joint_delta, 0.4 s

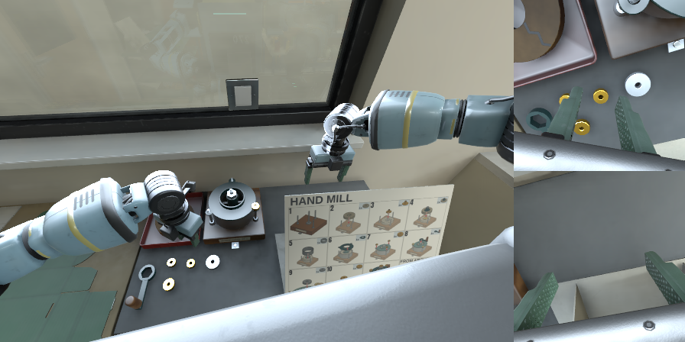R joints 110 48 -119 91 -84 70 -133, 490 -319 963, -1 -1 -100, -11 -99 1, 98. L joints 73 31 -81 104 66 -90 34, 407 117 899, 0 0 -100, -60 -80 0, 38. Torso joints 509. Base. Head -12 45. Camera 105 -17 1436, 69 -15 -71, -21 -98 0

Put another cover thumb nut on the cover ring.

R500500500499500500499500 L421592526534454532847500 B500500500 E500500
